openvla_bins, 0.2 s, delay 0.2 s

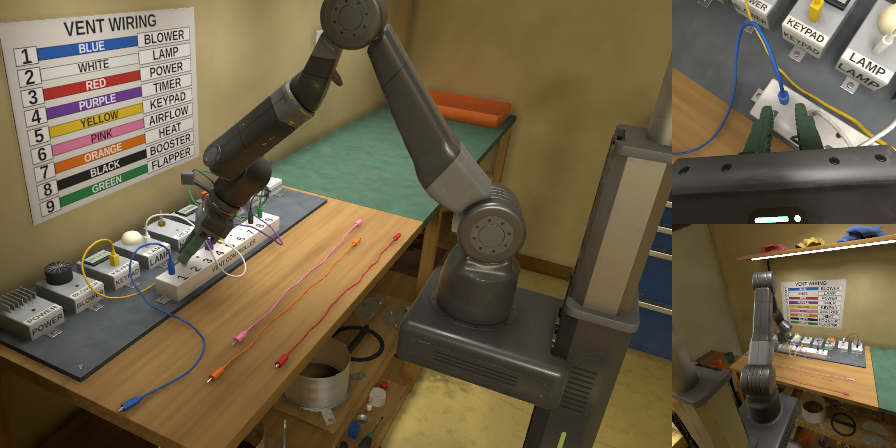R -315 62 1196, -62 75 22, -20 -43 88, 23. Base. Camera 695, 7 -90 -43

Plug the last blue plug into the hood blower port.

142 106 115 115 141 127 54 128 128 128
